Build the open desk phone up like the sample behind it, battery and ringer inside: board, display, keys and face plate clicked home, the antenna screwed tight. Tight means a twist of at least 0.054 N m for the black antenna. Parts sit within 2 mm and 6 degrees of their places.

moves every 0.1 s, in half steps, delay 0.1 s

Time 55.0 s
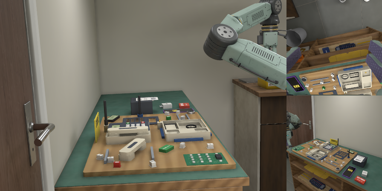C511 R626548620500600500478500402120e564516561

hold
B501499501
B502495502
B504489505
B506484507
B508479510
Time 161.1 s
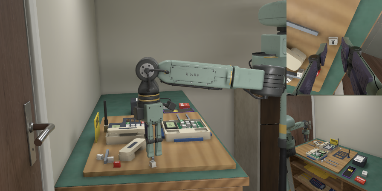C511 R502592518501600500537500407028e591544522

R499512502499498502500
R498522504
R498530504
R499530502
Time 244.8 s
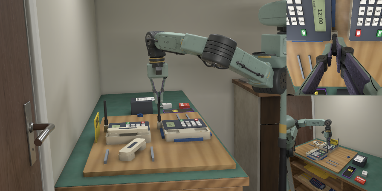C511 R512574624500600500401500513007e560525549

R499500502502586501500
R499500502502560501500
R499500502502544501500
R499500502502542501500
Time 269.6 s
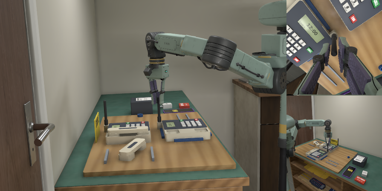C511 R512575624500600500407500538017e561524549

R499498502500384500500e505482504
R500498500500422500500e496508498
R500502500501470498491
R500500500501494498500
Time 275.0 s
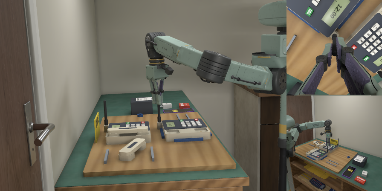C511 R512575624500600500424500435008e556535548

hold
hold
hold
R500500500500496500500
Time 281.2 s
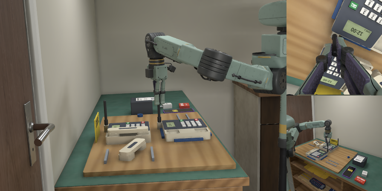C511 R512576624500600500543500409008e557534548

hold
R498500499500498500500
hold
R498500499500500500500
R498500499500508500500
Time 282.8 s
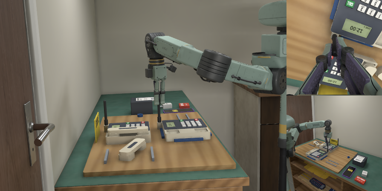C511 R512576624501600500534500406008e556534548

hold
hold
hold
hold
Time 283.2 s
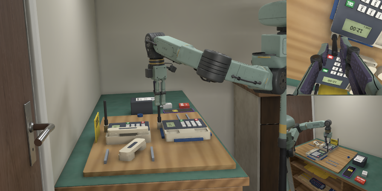C511 R512576624501600500534500406026e556534548

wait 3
R498490499500502500500
R498478499
R500464500
R498456495500500500527
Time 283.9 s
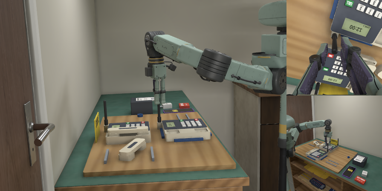C511 R512574624501600500533500406026e556533548

R488456465500492500500
R477464433500484500500e531480477
R468476405500476500500e551464467
R463486389500470500500e552472465
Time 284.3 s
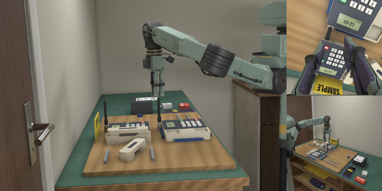C511 R509565617500600500539500408042e560529547

R460494381500466500500e542492467
R459498383500466500500
R458500380497464501500
R459502378497462501500
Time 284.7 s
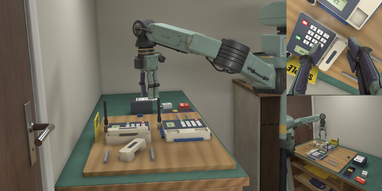C511 R501563593501600501559501419053e569526539

R459510378497462501500
R460522385497464501500
R462546395499464502500
R468570409499466502500
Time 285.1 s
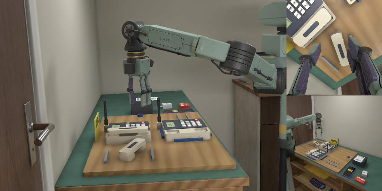C511 R492565567501600500579500438053e573528536

R477594433497468501500
R484604459497472501500
R492588480499480502500
R496560494500488500500
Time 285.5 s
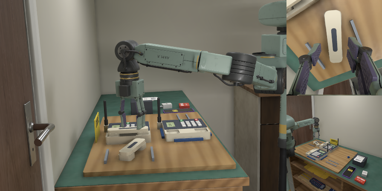C511 R486585551500600500592500461053e573539532

R498530499
R499512502500498500500
hold
hold
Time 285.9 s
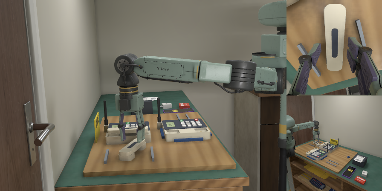C511 R486591551501600500593500464053e573541532

R500510500499500502500
R500522500
R501532498
R501530498
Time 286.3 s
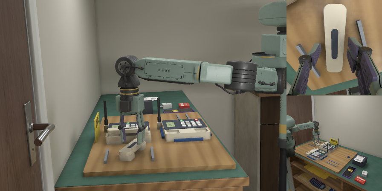C511 R486593551500600500593500464053e574542531

R502522501
R502512501
R500504500
R498502499500500500479
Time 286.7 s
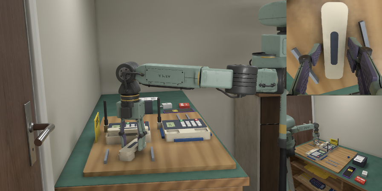C511 R486598551500600500593500464053e574544530

hold
R500500500
hold
hold
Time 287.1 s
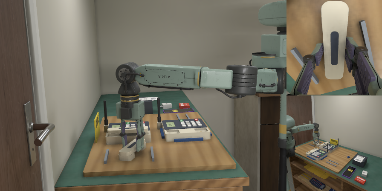C511 R486598551500600500593500464040e574544531

hold
hold
R500500500500500500490
hold
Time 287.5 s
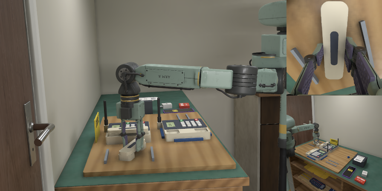C511 R486598551500600500593500464039e574544530

hold
hold
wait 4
R500486500
R502470501
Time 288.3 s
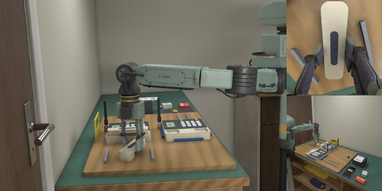C511 R486598551500600500593500464039e574544531

R514448509500506500500
R528438520500516500500
R557450543500536500500
R585474563500556500500
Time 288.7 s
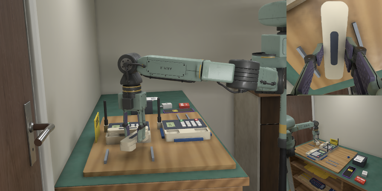C511 R490587554499600500590501456039e578539529

R601490571500570500500
R606496575501576498500
R605500577502578496500
R602502574502576496500
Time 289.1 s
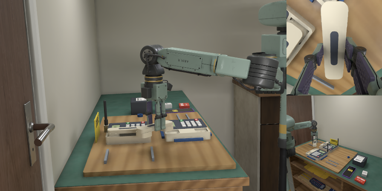C511 R512585569498600499557500417039e590539523

R600502573502572496500e537500487
R596502568501564498500e536476495
R574508553501546498500e526482497
R550514535501526498500
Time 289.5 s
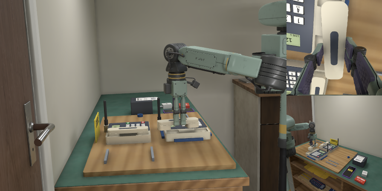C511 R533586584499600499511499401039e598537521

R523512518502512496500
hold
hold
hold
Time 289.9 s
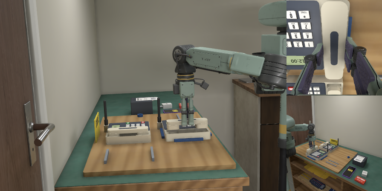C511 R537588587500600500502500400039e598538521

R499510502
R499518502501498503500
R500518500
R501512498
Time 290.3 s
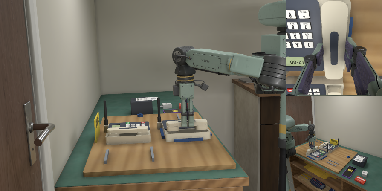C511 R537590587500600500503500400039e598539521

hold
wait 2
R500502500
R500500500
R499500502
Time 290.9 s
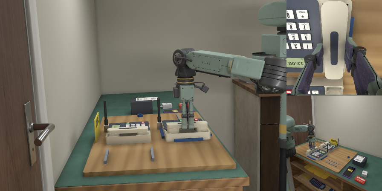C511 R537591587500600501503501400039e598540521

R496500503
R497500501
R500500496
R502502496500500500500
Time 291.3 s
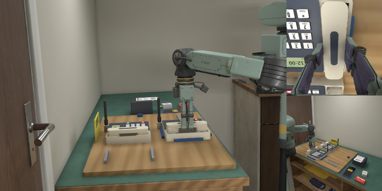C511 R537591587500600500503500400039e598540521

R503502499
R504500502
R503498504
R498498504
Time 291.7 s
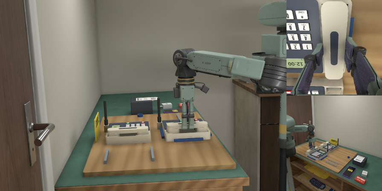C511 R537591587499600500503500400039e598540521

R496500503
R497500501
R500500500
hold
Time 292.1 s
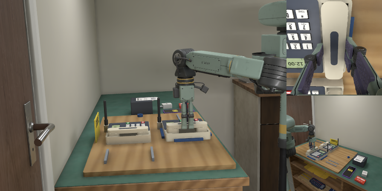C511 R537591587500600500503500400039e598540521

R500500500
hold
R500500500
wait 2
R500502500
R500506500
R500506500
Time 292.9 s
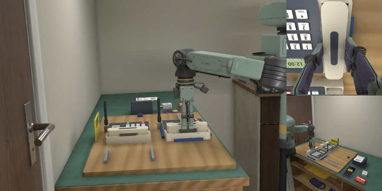C511 R537592587500600500503500400039e598540521

R500506500500500500511
hold
hold
hold
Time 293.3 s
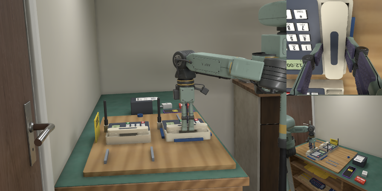C511 R537593587500600500503500400048e598541521

hold
hold
R500494500
R500488500
R500480500
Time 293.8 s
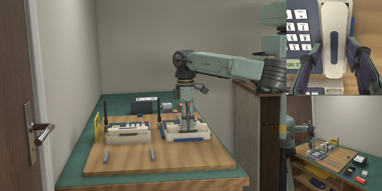C511 R537592587500600500503500400050e598540521

R500472500500500500530
R502452501
R504434506
R509412518
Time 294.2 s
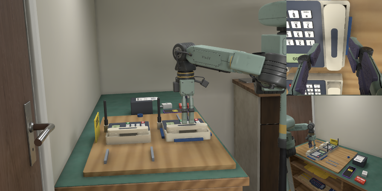C511 R537584587500600500503500400059e598537521

R517400533
R529412556e485436526
R536434573
R534464567
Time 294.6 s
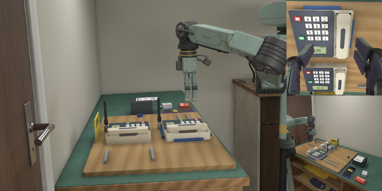C511 R543564598499600500503500400080e595523527

R526486548
R514498527
hold
hold
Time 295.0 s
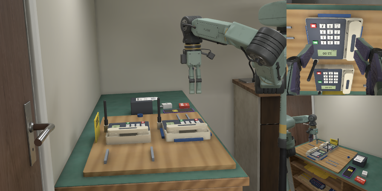C511 R546562605499600500503500400080e593520529

hold
hold
hold
hold
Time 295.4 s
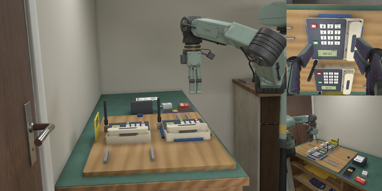C511 R546562605500600500503500400080e593520529

hold
hold
hold
hold
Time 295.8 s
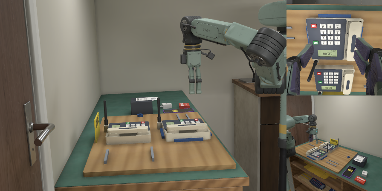C511 R546562605500600500503500400080e593520529

done
